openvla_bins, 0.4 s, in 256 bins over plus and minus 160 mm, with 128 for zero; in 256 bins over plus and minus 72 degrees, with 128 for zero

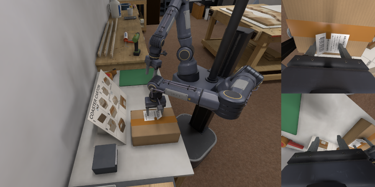R 67 -127 945, -13 81 57, 62 52 -59, 60. L 84 117 831, 4 73 68, -100 8 -3, 71. Base. Camera 1591, -3 -74 -68

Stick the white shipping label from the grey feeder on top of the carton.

128 128 128 128 128 128 139 127 131 130 128 128 128 163 128 128 128
